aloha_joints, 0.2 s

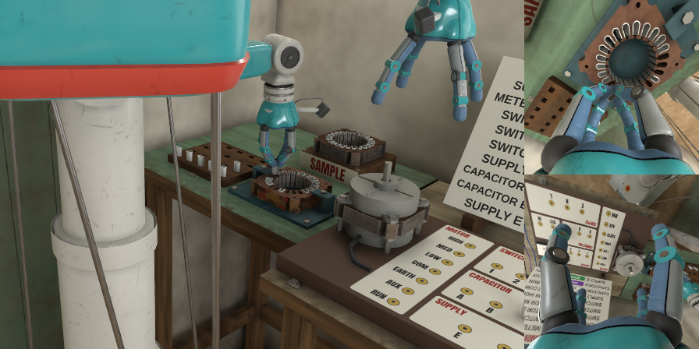R joints 82 22 -80 88 84 -82 -8, 419 -6 322, 0 0 -100, 0 100 0, 126, tips 0 -73 123, 72 0 123, 0 72 123, -72 0 123. L joints 3 7 15 89 8 -93 105, 354 392 71, 3 -3 -100, 49 -87 4, 8, tips 0 10 123, 7 0 122, 0 -12 123, -8 0 123. Torso joints 681. Base. Camera -24 -689 534, 28 87 -40, 96 -28 6
[0.059, 0.116, 0.262, 1.561, 0.133, -1.629, 1.838, 0.06, 0.000, 0.010, 0.123, 0.007, 0.000, 0.122, 0.000, -0.012, 0.123, -0.008, 0.000, 0.123, 1.432, 0.377, -1.391, 1.534, 1.467, -1.436, -0.135, 1.00, 0.000, -0.073, 0.123, 0.072, 0.000, 0.123, 0.000, 0.072, 0.123, -0.072, 0.000, 0.123, 0.681, 0.000, 0.000, 0.000]

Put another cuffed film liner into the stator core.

[0.061, 0.115, 0.262, 1.538, 0.127, -1.608, 1.839, 0.00, 0.000, -0.013, 0.107, -0.020, -0.001, 0.101, 0.000, 0.020, 0.098, 0.019, -0.001, 0.101, 1.432, 0.377, -1.391, 1.535, 1.467, -1.436, -0.134, 1.00, 0.000, -0.073, 0.123, 0.072, 0.000, 0.123, 0.000, 0.072, 0.123, -0.072, 0.000, 0.123, 0.681, 0.000, 0.000, 0.000]
